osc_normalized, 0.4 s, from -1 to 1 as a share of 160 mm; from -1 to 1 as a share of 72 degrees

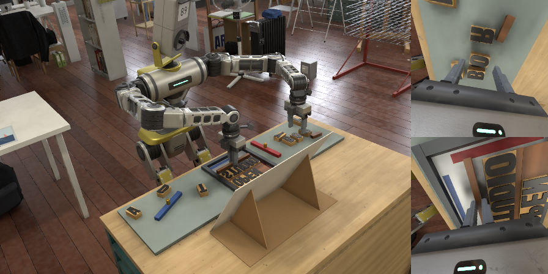R 427 3 44, 1 0 -100, 100 0 1, 12. L 467 331 75, 0 0 -100, 100 -7 0, 64. Base. Camera 1405 -774 904, -71 48 -51, 60 79 -10

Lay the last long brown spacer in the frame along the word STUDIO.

[0.001, -0.029, -0.035, 0.000, 0.000, 0.000, 0.88, 0.000, 0.000, 0.000, 0.000, 0.000, 0.000, -0.16, 0.000, 0.000, 0.000]
